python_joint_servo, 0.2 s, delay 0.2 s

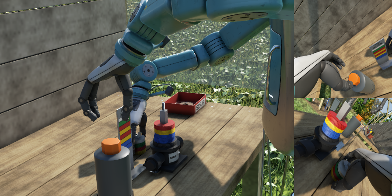R joints 52 24 -61 76 74 -55 -42, 506 -65 19, 0 2 -100, 25 97 2, 68, tips 15 5 124, 21 89 126, 4 88 125. L joints 117 58 -119 122 58 -56 69, 493 232 224, 0 0 -100, -99 14 0, 52, tips 15 -13 124, 21 -80 126, 4 -80 125. Torso joints 322. Base. Camera 264 1024 509, 17 -94 -30, -98 -17 -5
right.servo_j([0.907, 0.426, -1.068, 1.319, 1.296, -0.964, -0.729])
right.gripper.move(0.068)
right.move_thumb(0.015, 0.005, 0.124)
right.move_index(0.021, 0.089, 0.126)
right.move_middle(0.004, 0.088, 0.125)
left.servo_j([2.037, 1.008, -2.073, 2.129, 1.004, -0.982, 1.197])
left.gripper.move(0.052)
left.move_thumb(0.015, -0.013, 0.124)
left.move_index(0.021, -0.080, 0.126)
left.move_middle(0.004, -0.080, 0.125)
torso.move(0.322)
base.move(0.000, 0.000, 0.000)

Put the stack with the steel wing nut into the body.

right.servo_j([0.901, 0.420, -1.069, 1.302, 1.297, -0.954, -0.744])
right.gripper.move(0.062)
right.move_thumb(0.016, 0.011, 0.124)
right.move_index(0.021, 0.084, 0.126)
right.move_middle(0.004, 0.083, 0.125)
